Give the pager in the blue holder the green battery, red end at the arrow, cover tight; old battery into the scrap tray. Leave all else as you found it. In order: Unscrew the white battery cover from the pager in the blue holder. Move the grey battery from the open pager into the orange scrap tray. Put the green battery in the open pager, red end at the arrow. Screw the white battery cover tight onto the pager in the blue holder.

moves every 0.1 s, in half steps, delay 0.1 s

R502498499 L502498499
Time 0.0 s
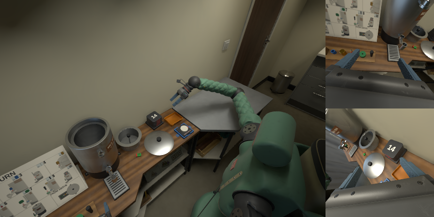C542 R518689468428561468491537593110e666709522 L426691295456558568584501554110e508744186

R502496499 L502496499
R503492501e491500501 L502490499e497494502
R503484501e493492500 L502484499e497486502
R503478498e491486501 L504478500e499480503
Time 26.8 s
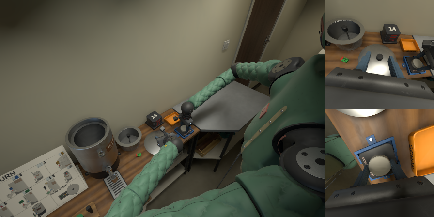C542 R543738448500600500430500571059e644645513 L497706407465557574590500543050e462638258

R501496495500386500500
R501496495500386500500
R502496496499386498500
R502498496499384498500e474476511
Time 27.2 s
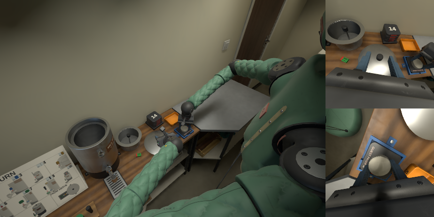C542 R543738448500600500400500494059e640640516 L497706407465557574590500543050e462638258

R502496496499384498500
R502496496499386498500
R504496495499386498500
R504496495500386500500
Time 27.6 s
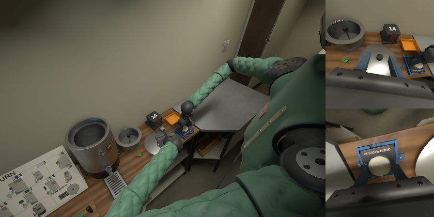C542 R543738448500600500441500419059e636635518 L497706407465557574590500543050e462638258

R504496495500386500500e472476507
R502496496499386498500
R502496496499388498500
R502496496499412498500
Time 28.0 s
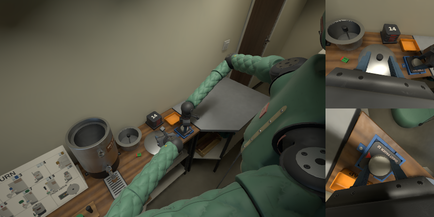C542 R543738447500600500521500402059e632630519 L497706407465557574590500543050e462638258

R502496496500436500500
R502492496500466500500
R502488496
R502490496
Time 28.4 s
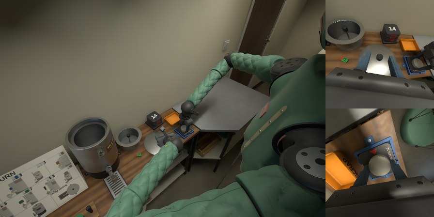C542 R543737447500600500550500413059e631628520 L497706407465557574590500543050e462638258

hold
R499496498
hold
hold
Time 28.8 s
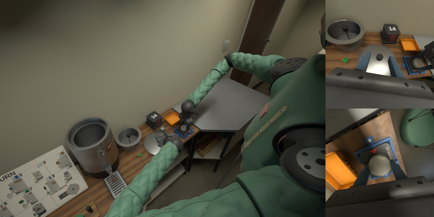C542 R543736447500600500549500413059e631628520 L497706407465557574590500543050e462638258

hold
R505470501505502497500 L526502517501498502496
R513444511510506494500 L553510536501494502500
R533434537519514489500 L577516553503490501500
R553436564529522486500 L587518563503488501500
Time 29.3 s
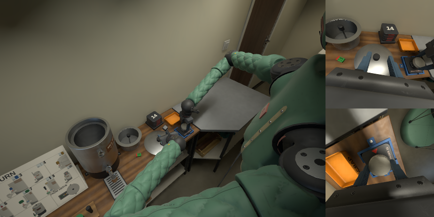C542 R545729450503600505547503412059e634623521 L504708412462556573589500546046e464647270

R571452583537526483500 L594518566503486501500e537576615
R581466596540528481500 L593518564504486502500e543572614
R586476600543528482500 L589520562502488503500
R586476600547528485500e534480503 L588518560501488502500
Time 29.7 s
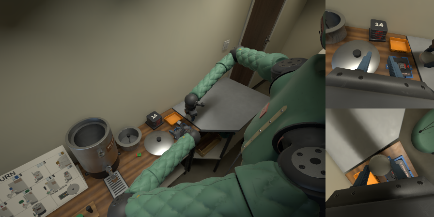C542 R561720469518594529530523407059e644617523 L524713427454555570584500554046e474664294

R583476600548526486500e532480503 L585522559503486501500
R582474598547524489500 L581528560503488501500
R585474599548524491500 L563534553503492501500
R579476593546522492500 L540536541501494502500
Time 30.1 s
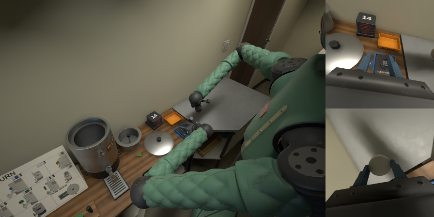C542 R579715491534577553516551416059e654612523 L541719441448553567579500562046e488676313

R558480568536514495500 L514536524
R539484544526508497500 L500528512
R521490520514504496500 L495516503
L497506499502500499500
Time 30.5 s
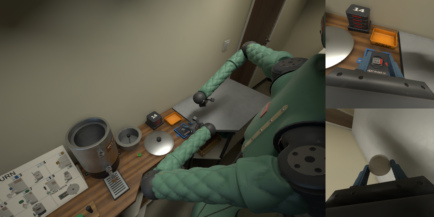C542 R590712505542562566510569428059e659611522 L544727446446553565577501563046e492679316

R502498499
hold
hold
hold
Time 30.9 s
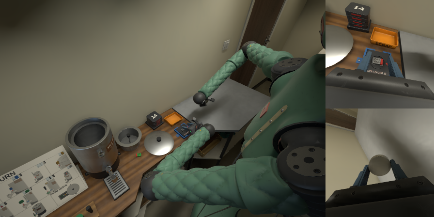C542 R591712505543561567511570429059e659611522 L544727446446553566577500563046e492680316

hold
hold
L494518506
L489536513500498500500
